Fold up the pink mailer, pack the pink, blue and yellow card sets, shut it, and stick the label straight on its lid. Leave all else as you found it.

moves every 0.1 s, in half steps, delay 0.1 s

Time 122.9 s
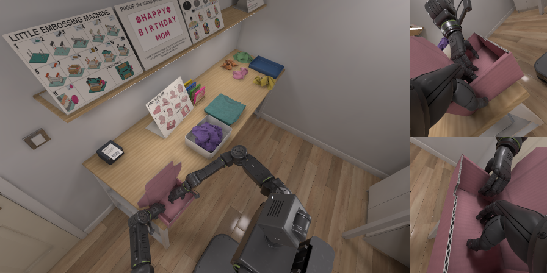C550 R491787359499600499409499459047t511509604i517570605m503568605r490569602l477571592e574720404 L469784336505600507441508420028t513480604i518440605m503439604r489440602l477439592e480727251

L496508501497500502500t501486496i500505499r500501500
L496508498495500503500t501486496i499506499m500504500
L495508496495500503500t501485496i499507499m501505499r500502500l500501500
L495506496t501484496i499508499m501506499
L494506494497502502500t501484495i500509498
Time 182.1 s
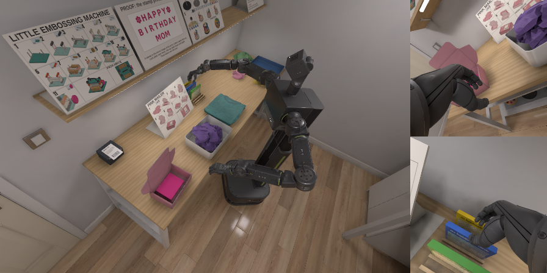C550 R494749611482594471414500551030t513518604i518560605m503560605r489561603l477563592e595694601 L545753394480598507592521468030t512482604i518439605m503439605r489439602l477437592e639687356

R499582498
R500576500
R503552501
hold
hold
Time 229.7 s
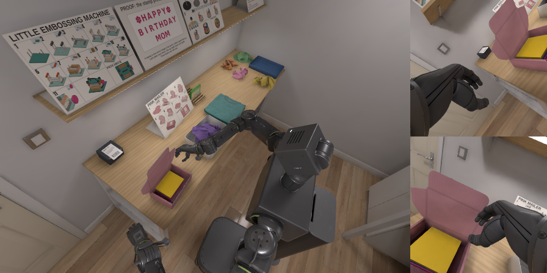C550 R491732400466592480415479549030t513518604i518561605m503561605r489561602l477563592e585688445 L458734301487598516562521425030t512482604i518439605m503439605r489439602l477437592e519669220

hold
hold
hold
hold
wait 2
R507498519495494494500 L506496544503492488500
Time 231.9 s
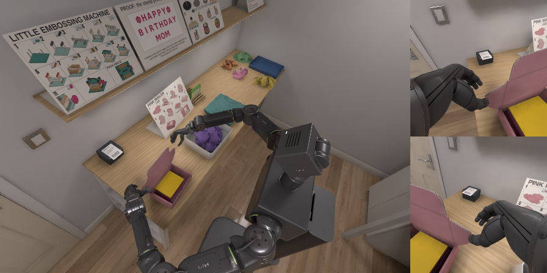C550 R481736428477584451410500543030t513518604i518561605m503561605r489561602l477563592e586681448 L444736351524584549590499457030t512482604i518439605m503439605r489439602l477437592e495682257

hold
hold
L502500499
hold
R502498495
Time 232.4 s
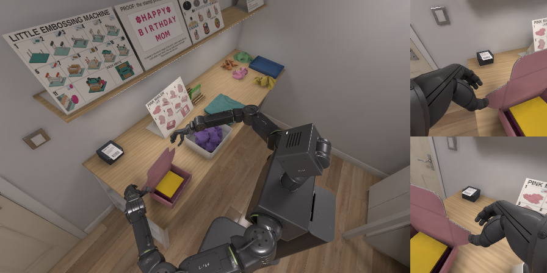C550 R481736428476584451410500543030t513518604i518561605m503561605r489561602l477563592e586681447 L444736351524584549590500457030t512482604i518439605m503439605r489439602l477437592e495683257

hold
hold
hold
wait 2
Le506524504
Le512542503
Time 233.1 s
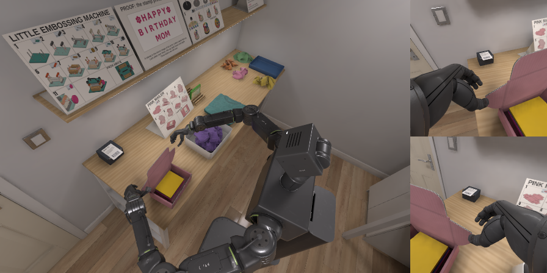C550 R481736428476584451410500543030t513518604i518561605m503561605r489561602l477563592e585681447 L444736351523584549590500457030t512482604i518439605m503439605r489439602l477437592e495683257

Le516552506
Le517552507
Le516548510
hold
hold
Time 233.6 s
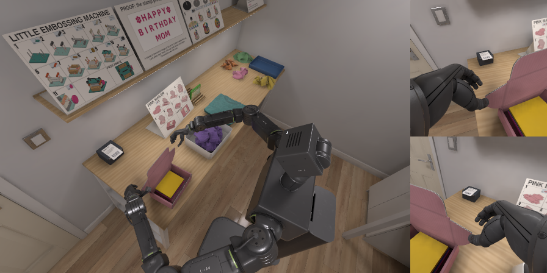C550 R481736428476584451410500543030t513518604i518561605m503561605r489561602l477563592e585681447 L444735351524584549590500457030t512482604i518439605m503439605r489439602l477437592e498692257

hold
hold
hold
Re500516496
Re505532493
Re507550488
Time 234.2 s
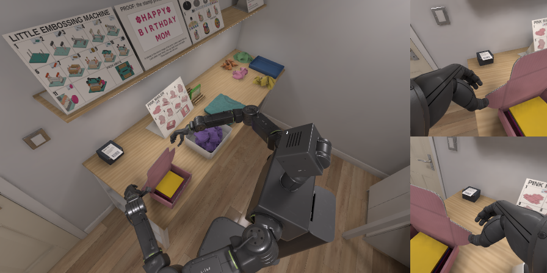C550 R481736428476584451410500543030t513518604i518561605m503561605r489561602l477563592e586681447 L444736351524584549590500457030t512482604i518439605m503439605r489439602l477437592e499694257

Re508554485
Re505554482
Re504552480
hold
hold
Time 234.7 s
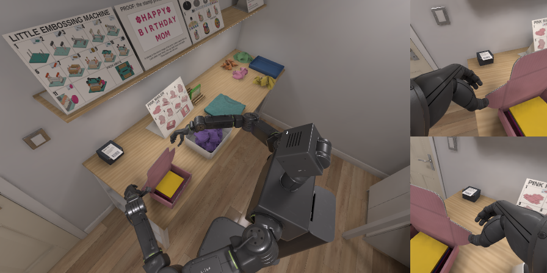C550 R481736428477584451410500543030t513518604i518561605m503561605r489561602l477563592e588692445 L444736351523584549590500457030t512482604i518439605m503439605r489439602l477437592e499694257

hold
hold
R491520486498500501500 L503522512
R481542474 L507544523
R476560465 L512560534
R481558465 L515558535
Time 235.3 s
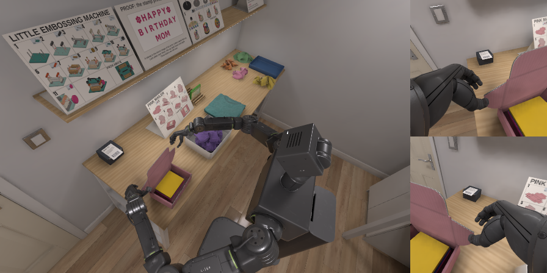C550 R480739426476584451410500543030t513518604i518561605m503561605r489561602l477563592e586695442 L444739352524584549590500457030t512482604i518439605m503439605r489439602l477437592e499695259

R490540474 L512540525
L510520511
hold
Rt500502500i500499500m500497500r500497500l500497500 Lt500498500i500502500m500503500r500503500l500501500
Rt500505500i500496500m500495500r500495500l500495500 Lt500496500i500505500m500505500r500505500l500503500
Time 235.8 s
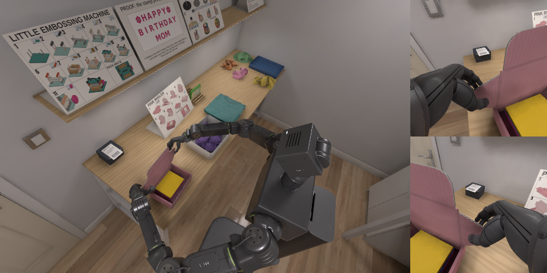C550 R477747421476584450410500543030t513518604i518561605m503561605r489561602l477563592e583700439 L446747357524584549590500457030t512482604i518439605m503439605r489439602l477437592e499700264

Rm500495500r500495500 Lm500505500r500505500l500503500
Rt500504500i500497500m500495500r500495500l500495500 Lt500496500i500505500m500505500r500505500l500504500
Rt500504500i500497500m500495500r500495500l500495500 Lt500497500i500505500m500505500r500505500l500505500
Rt500504500i500497500m500495500r500495500l500495500 Lt500497500i500505500m500505500r500505500l500505500
Rt500504500i500497500m500495500r500494500l500495500 Lt500497500i500505500m500505500r500505500l500506500
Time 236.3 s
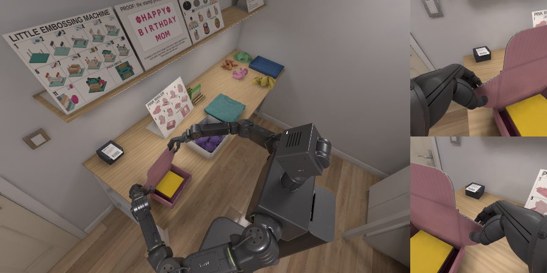C550 R477747421476584450410500543018t513524604i518556605m503554605r489553602l477556592e583700439 L446747357524584549590500457018t513477604i518446605m503446605r489446602l477442592e499700264

Rt500504500i500497500m500495500r500494500l500495500 Lt500497500i500505500m500505500r500505500l500506500
Rt500504500i500497501m500495500r500494500l500495500 Lt500496500i500505500m500505500r500505500l500506500
Rt500505500i500497501m500495500r500494500l500494500 Lt500496500i500505500m500505500r500505500l500506500
Rt499501500i500495500m500495500l500494500 Lt500496500i500506500m500505500r500505500l500506500
Rt499499500i500493500m500496500 Lt500496500m500504500l500505499
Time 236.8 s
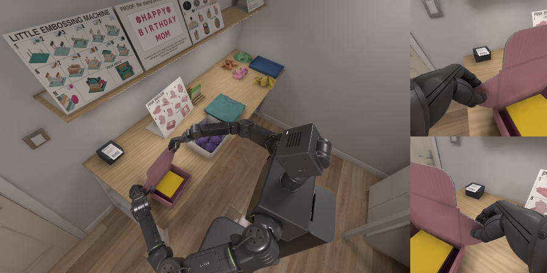C550 R477747421476584451410500543008t513529605i518552606m503547605r489545603l477549592e583700439 L446747357523584549590500457007t513473604i518453606m503453605r489453602l477450592e499700264

Ri500494500 Lt500496500
Ri500493500 Lt500497499i500503499m500502499r500503500l500504500
Rt501509498i500496498m500498499r501498499l500497500 Lt501489496i499507497m500503498r500505500l500504500
Rt502517494i499494496m500496497r501497499 Lt502482493i499510496m501505497
Rt502523491i499493496m501494497r501497498 Lt502480491i499511495m501505497r501504498
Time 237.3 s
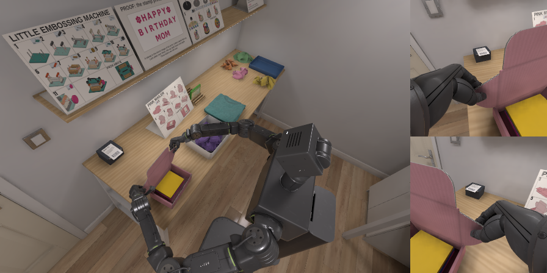C550 R477747421476584451410500543001t513529605i518543605m503542606r489542602l477543592e583700439 L446747357523584549590500457000t513470604i518458605m503457605r489459603l477458592e499700264

Rt502520492i499492496m501494497 Lt502480491i499512495m501506497r502505498
Rm501493497r500497498l500499500
Ri500491496 Lr501504498
L504496500500502500500m500504498
Rm500493496r501497499
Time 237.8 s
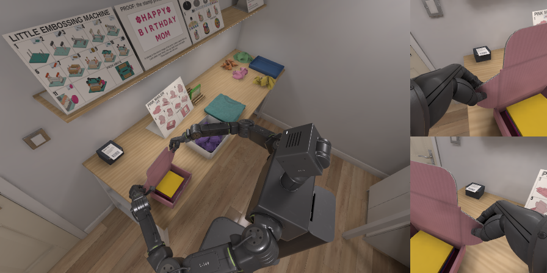C550 R477747421476584451410500543000t513532604i517543604m504542605r489542602l477540592e583700439 L446747357523584549590500457000t514470604i522459605m504459605r490461603l477460591e499700264

hold
hold
R508500494500516500500 L510500497500484500500
R516500488500532500500 L518500496500468500500i494512494
R521498483500544500500 L526498494500456500500
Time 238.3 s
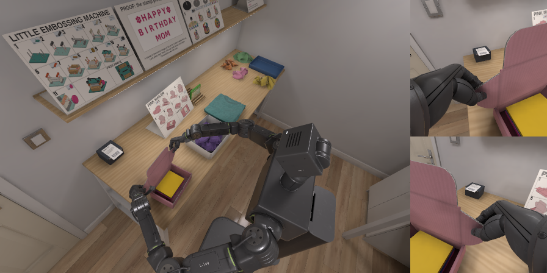C550 R477747421475584451411500545000t513532604i518543604m504542605r490542602l477540592e584700439 L446747357523584549591500458000t514470604i522460605m504459605r489461602l477460591e500700263

R523498482500548500500 L529496495500454500500
R518498482500548500500 L528498498500452500500t503479492i498510496r502505498
R517500481500548500500 L527498500501452502500
R516500477498548501500i499493497r501496498 L528500502501452502500
R515498471499548503500 L531500505503452501500
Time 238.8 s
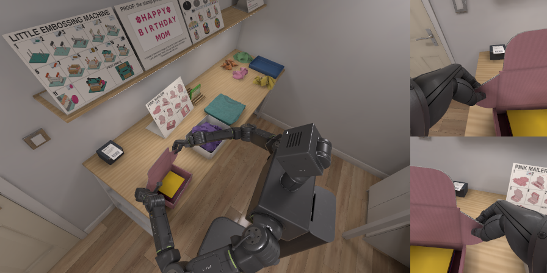C550 R481747419461584462430500572000t512532604i518543604m504542605r489543602l477540592e588707436 L450747356506584553600500490000t512469604i515459605m504458605r489459603l477460591e504706261

R513500458499548503500 L540500514502452499500
R512500447501544502500t501514494i499494497m500494497r500498499 L549502523502456499500t503484494i502508497m500503498r500504498
R512500452500530500500t500504499i500497499m500498500r500501500 L544502521500470500500t501495498i501503499m500501499r500500499
R509500464t499498500i500498499m500501500r500503501l500501500 L534502515500484500500t499501500i500501500m500499501r500496501
R506500475t498498500i500498499m500503500r500504501l500502500 L522502509t498502500i499501500m500498501r500495502l500498500
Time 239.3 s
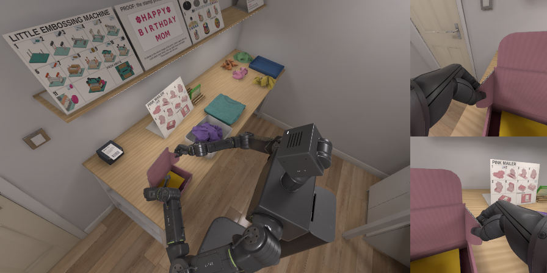C550 R483747412450584477457500590000t515533604i518547605m503542605r490540601l477540592e586715428 L458747358488584553597500522000t513469604i515456606m504459604r490462601l477460591e510715267

R505500478t498500500i500496499m500501500r500501501l500501500 L520502508t498500500r500497501l500499500
R503500479t498500500i500496499m500501501r500501500l500501500 L517502507t499500500m500498500r500498501l500498500
R503500479t498498499i500498498m500503500r500503500l500503500 L515502508t499501500i499497500m500496500r500497500l500497500
R500500478500496500500t498491500i500505499m500510500r500509500l500512500 L516502510500504500500t499507499i500491499m500494499r500489500l499487501
R501500479500494500500t498497500i500497498m500505500r500506500l500508500 L516502510500506500500t499502499i502494499m500496500r500494499l500494500
